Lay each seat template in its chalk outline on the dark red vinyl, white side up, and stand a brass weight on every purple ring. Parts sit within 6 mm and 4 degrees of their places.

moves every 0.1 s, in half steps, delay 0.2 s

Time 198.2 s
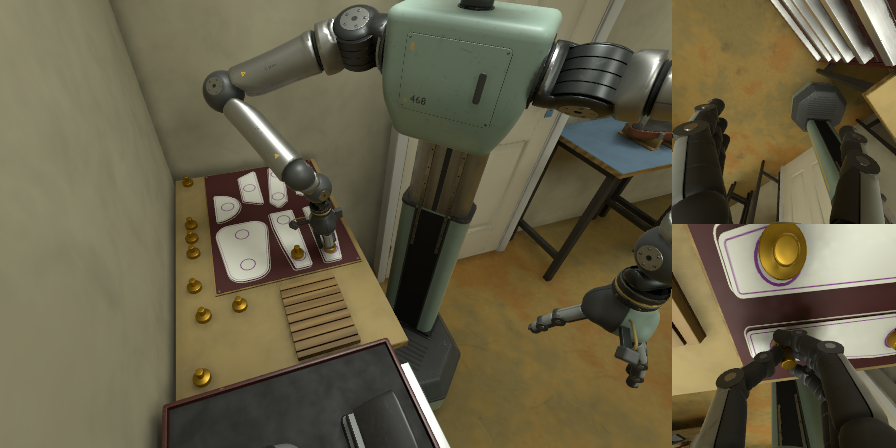C543 R497697443510598514466490594007t500491644i523498642m500516646r477510646e434591468 L609640328501600501414500551126t500576645i523426647m500426647r477426647e675548349

R496446496500504500500i500518503m500509500r500511500
R473446464500520500500t500493500m500503500r500505500
R449462429500540498500t500497501i500506501m500499500
R437474412500558498500i500503500m500497500
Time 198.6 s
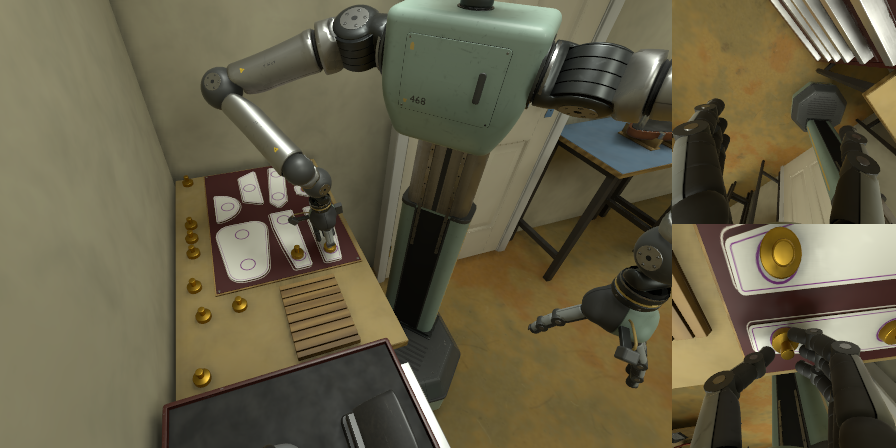C543 R496690442511598514469490595032t500477644i523518646m500527647r477523646e432586469 L609640328501600501414500551126t500576645i523426647m500426647r477426647e675548349

R435486408500568498500m500497500
R435492412500572498500i500501500m500497500e495482494
R438494414500574498500
R442494417498572498500
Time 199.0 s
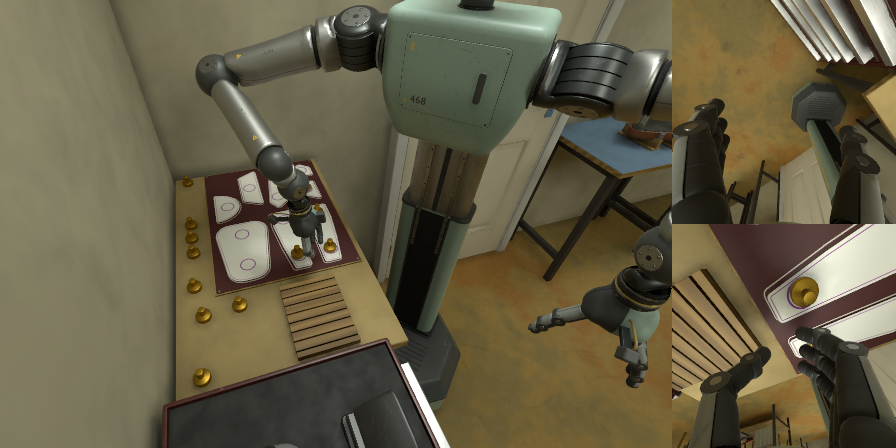C543 R482685422517598507514490599032t500475645i523522646m500525647r477523646e431581469 L609640328501600501414500551126t500576645i523426647m500426647r477426647e675548349

R442496419498572500500m500499500
R440498417498572500500
R442498417498572498500
R442498417498574498500
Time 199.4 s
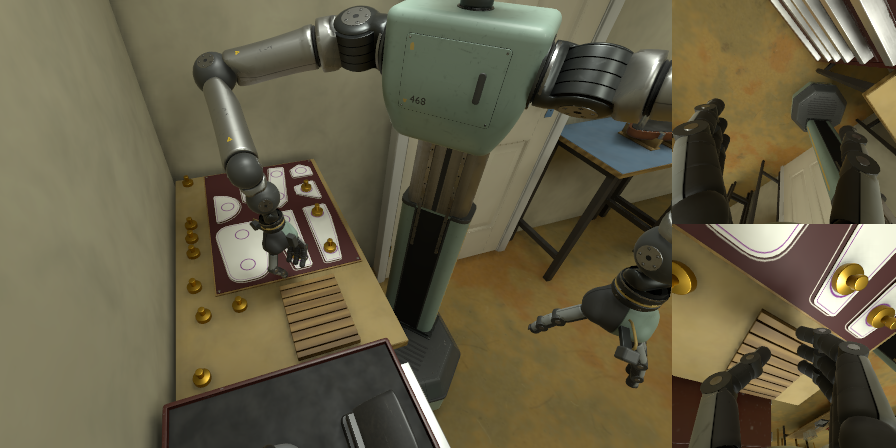C543 R469684404518598497563491577030t500475645i523522646m500523647r477523646e431581466 L609640328501600501414500551126t500576645i523426647m500426647r477426647e675548349

R444500419498572500500
R444500417498572502500e508508457
R444502415496572500500e511510449
R442502415496572500500
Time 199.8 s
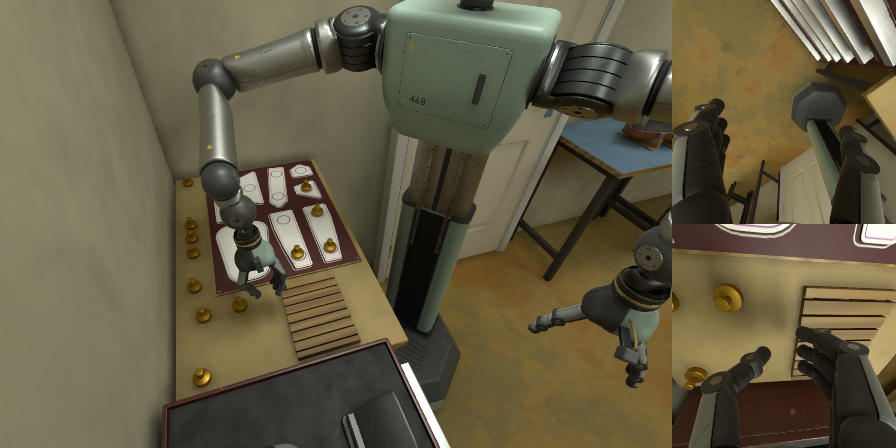C543 R456685385514598487594491532030t500475645i523522646m500523646r477523646e432583459 L609640328501600501414500551126t500576645i523426647m500426647r477426647e675548349

R442504415498574500500
R441506413498574502500
R441510413498570502500
R439516411498566502500
